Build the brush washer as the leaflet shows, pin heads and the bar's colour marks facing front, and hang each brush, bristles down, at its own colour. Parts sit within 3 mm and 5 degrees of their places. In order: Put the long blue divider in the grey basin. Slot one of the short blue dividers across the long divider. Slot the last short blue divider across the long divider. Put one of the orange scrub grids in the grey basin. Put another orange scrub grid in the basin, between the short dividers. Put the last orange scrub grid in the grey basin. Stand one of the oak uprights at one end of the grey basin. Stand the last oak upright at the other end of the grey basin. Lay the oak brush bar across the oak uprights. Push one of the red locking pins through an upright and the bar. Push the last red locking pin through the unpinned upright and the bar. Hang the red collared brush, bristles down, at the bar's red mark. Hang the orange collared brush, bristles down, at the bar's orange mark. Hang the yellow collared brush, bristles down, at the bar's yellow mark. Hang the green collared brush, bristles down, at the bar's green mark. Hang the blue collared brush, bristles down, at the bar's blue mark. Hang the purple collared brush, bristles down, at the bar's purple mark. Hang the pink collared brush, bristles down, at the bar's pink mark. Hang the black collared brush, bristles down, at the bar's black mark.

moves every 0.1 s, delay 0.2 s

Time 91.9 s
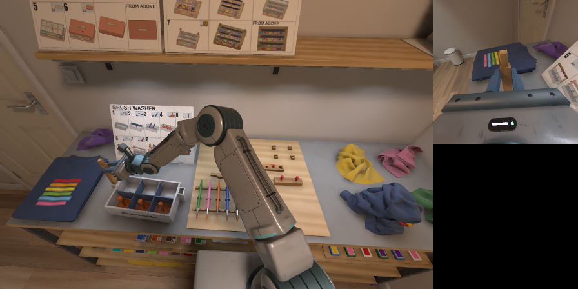C546 R384655371407532515517504598023e501576344

R501515499
R501512500
R501507500
hold
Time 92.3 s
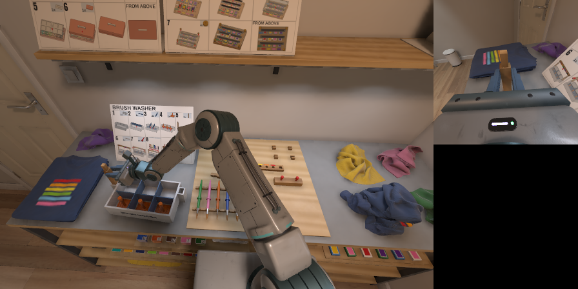C546 R385661370405528516517501598023e499580345

hold
R500501500500500499515
hold
hold
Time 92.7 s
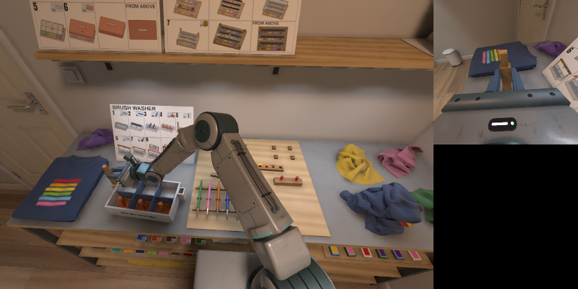C546 R385663370405528516517501598023e498582346

hold
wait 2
R510488498
R522477497499500499500
R535476499499500494500
